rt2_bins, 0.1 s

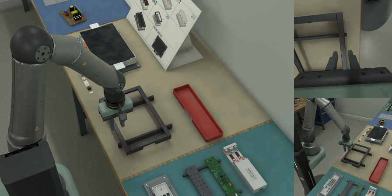R 167 -321 78, 0 0 -100, 0 100 0, 28. Base. Camera -701 -29 1220, 61 -29 -74, -43 -90 0

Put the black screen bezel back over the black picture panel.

0 128 128 122 128 128 128 190 128 128 128
